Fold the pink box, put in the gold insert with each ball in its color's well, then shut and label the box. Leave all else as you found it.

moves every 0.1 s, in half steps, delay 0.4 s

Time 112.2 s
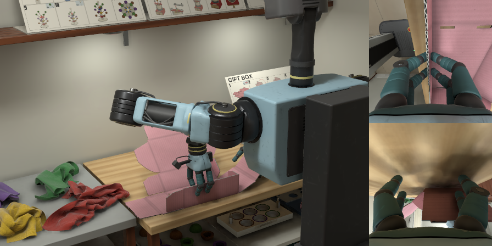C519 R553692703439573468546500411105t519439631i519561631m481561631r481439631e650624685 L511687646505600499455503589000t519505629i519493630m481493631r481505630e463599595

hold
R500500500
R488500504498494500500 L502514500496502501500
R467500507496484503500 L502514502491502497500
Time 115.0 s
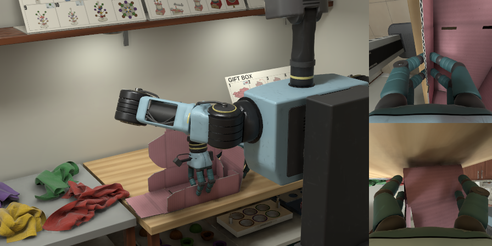C519 R536686687441548435573497431105t519439631i519561631m481561631r481437631e631634686 L512688647506599489455513588000t519504628i519492631m481493631r481505629e465600599

R498500500 L502514500496502501500
R492500503 L500514502491502497500
R488496504494500499500 L499516504487502494500
R484490504479500495500 L497516507483502493500
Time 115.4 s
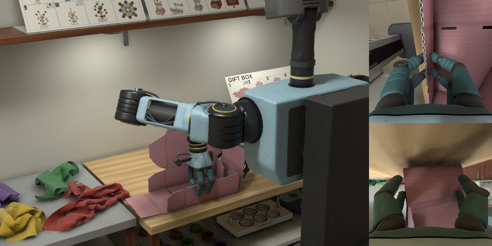C519 R536686687441548435573497431105t519439631i519561631m481562631r481438631e631634686 L512688647506599489455513588000t519504628i519492631m481493631r481505629e465600599

R482482503464502491500m500499500r500503501 L499516506483502493500
R482476503454504489500
R484474500450506487500r500502501
R484476500450510487500m500498501
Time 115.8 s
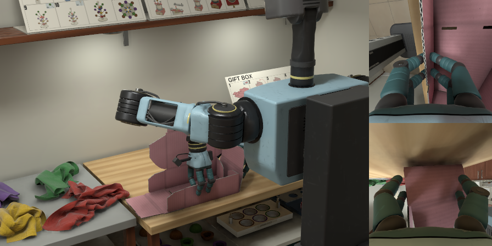C519 R535686687441548435573496432105t519439631i519561631m481562631r481440631e629634686 L512688648508599486455516588000t519504628i519492631m481493631r481505629e466601600

R486480502452516487500r500501501
R484482504453522487500m500498501
R486484504457528486500r500498499
R486486504459532486500m500498501
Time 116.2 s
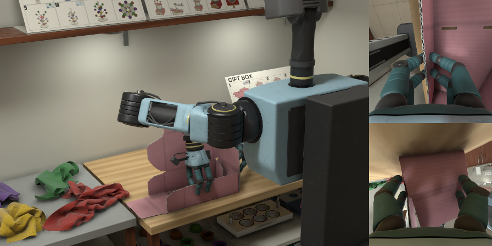C519 R532682687442535426571477433105t519439631i519561631m481562630r481441631e622636685 L511688648512597479456524587000t519504628i519492631m481493631r481505629e467603602

R486490502465536485500t500503501r500498499
R485494496476540486500
R484498490492544487500m500497501r500499500
R485502482510542488500t500504501m500498500
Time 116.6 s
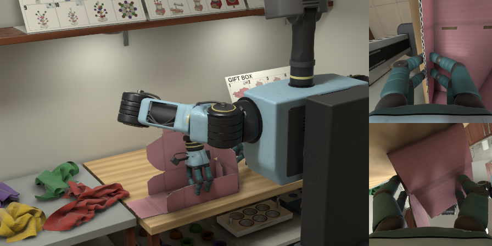C519 R530679688437520425562455435107t519437631i519561631m481562631r481441632e619638683 L511688648512597479456524587000t519504628i519492631m481493631r481505629e467603602

R485506478527538490500t500504501m500500499e575480503
R486508474539528490500i500498501e558472507
R488512475547518489500
R490516477549510489500i500498502m500501500
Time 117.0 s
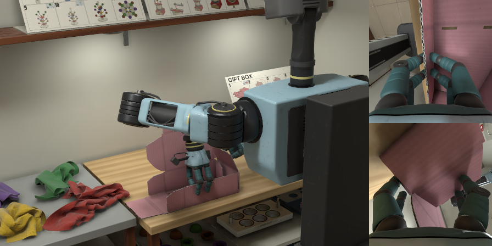C519 R527677688423516438543441432109t519437631i519562630m481561632r481439631e628640682 L511688649512597479456524587000t519504628i519492631m481493631r481505629e467603602

R493520483545508487500t500503501i500498501
R499522490528514482500i500498501
R503522495511524476500
R509526495499534470500t500499500i500495502
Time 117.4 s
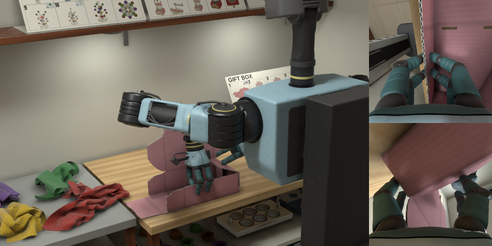C519 R525679686415530456527453416107t518439631i519562631m481560631r481439631e639637683 L511688648512597479456524587000t519504628i519492631m481493631r481505629e467603602

R516522496493540467500t500497500i500498502m500503500r500499500
R523516490488540463500t501498500r500498500
R526514488485538458500m500502500
R529512492483534454500
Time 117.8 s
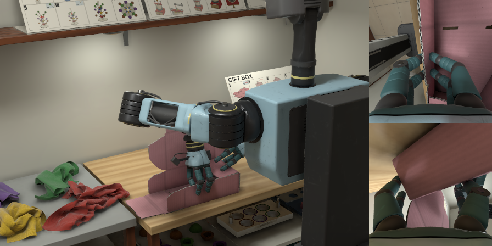C519 R525681685416543469516465408107t518440632i519563630m481561631r481438631e641631685 L511688648512597479456524587000t519503628i519491631m481493631r481505629e467603602

R532512497483530454500
R531510501485526458500r500501501
R526508500488520463500i500499500
R520506497489516467500e443440486
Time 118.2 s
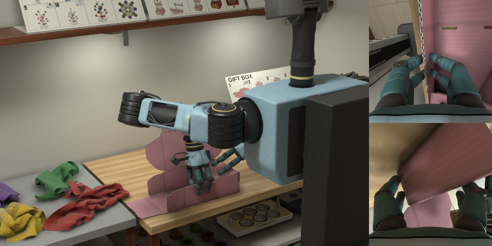C519 R527684683420557483490458410110t519436631i519563632m481564631r481436631e637614691 L511688648512597479456525587000t519503628i519491631m481493631r481505629e467603602

R519508495487516468500e466462489
R521508491484520462500i500498500e483484494
R525508488483526456500e485492496
R526504484487530451500e485492496
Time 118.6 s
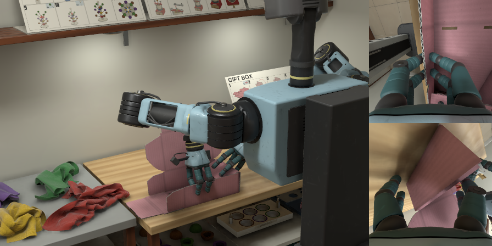C519 R531686682431571487468454417110t519437631i519563632m481564631r481436631e622591692 L511688648512597479457525587000t519503628i519491631m481493631r481505629e467603602

R528500482491532451500i500496501e483494496
R527496480493534451500e481500497
R527496480494534450500i500495502e480508499
R527494480494534450500
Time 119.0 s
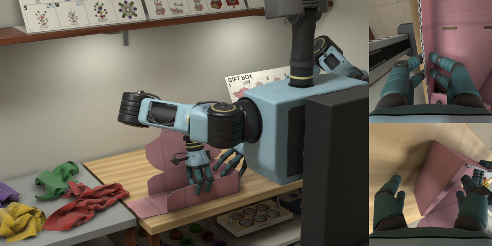C519 R535688681447584487448456427112t519437631i519565630m481564631r481436632e617586690 L511688648512597479457525587000t519503628i519491631m481493631r481505629e467603602

R522496483494526460500i500494502
R514498488496516476500
Ri500493503
Rm500498501
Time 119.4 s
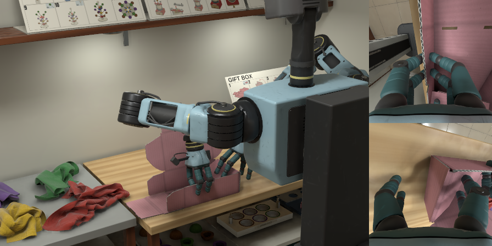C519 R540687678469595490425469441112t519437631i519566630m481564631r481436632e615585690 L511688648512597479457525587000t519503628i519491631m481493631r481505629e467603602

Ri500494502
hold
hold
hold
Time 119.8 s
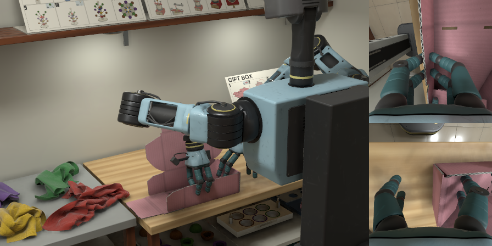C519 R543687676484598491415482451111t519437631i519564631m481565631r481436632e611585689 L511688648512597479457525587000t519503628i519491631m481493631r481505629e467603602

R500504500t500502500i500497501r500502500
R498504498t500507502i500490503m500490503r500509503
R495506497
R495506497i500490502m500490502r500507502
R495508497
